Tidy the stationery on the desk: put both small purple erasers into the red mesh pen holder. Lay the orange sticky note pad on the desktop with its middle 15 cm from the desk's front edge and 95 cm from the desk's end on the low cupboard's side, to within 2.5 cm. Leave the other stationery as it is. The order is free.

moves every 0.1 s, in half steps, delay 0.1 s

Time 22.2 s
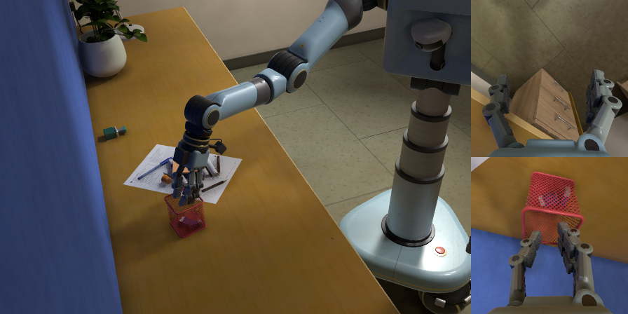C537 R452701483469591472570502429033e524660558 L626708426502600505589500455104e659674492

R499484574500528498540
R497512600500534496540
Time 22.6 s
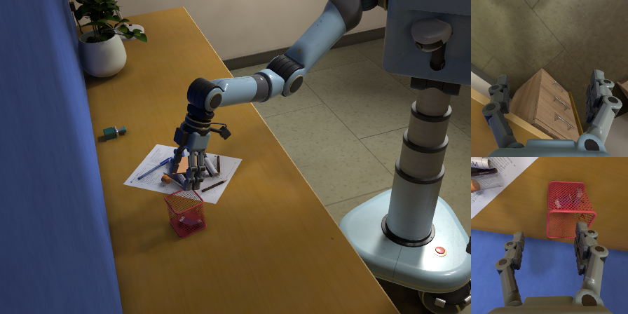C537 R452699499466591477554500416087e521672573 L626708426502600505589500455104e659674492

R496526612498534496500
R497526608500534496500
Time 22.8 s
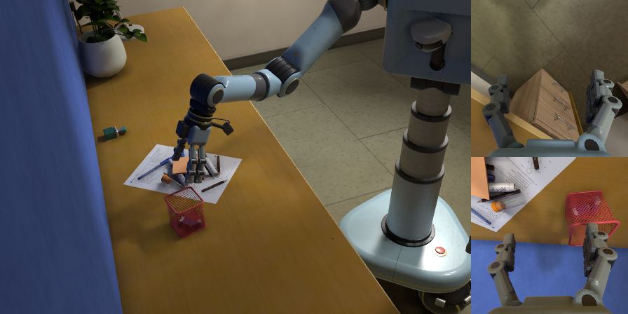C537 R452701511464591481543498410094e520676584 L626708426502600505589500455104e659674492

R497526604500532496500
R498522594498528496500
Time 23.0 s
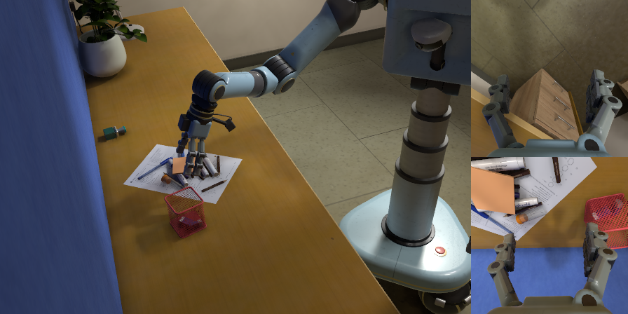C537 R452704522463592485532497405094e518678594 L626708426502600505589500455104e659674492

R499518580498524496500
R498516566500520496500
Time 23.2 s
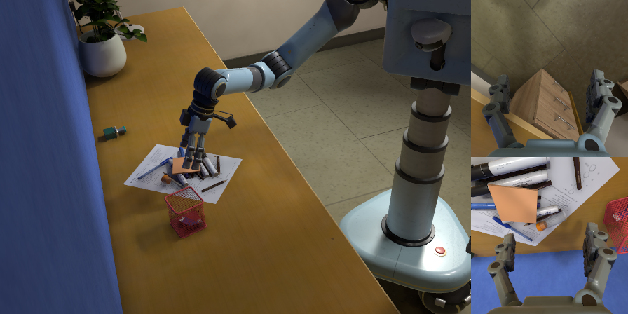C537 R451706530463592487524496403094e517678599 L626708426502600505589500455104e659674492

R498512552500516498500
R499508538500512498500
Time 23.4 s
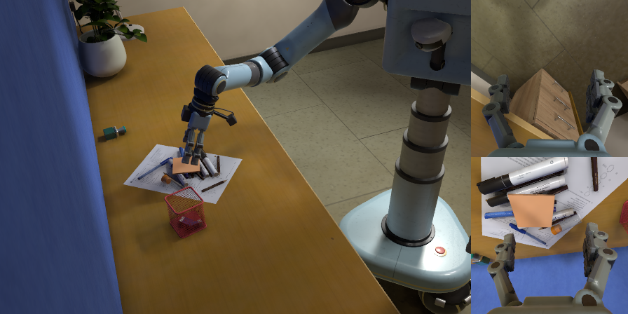C537 R451708539463592490515496401094e515677609 L626708426502600505589500455104e659674492

R500504526500508498500
R499502514
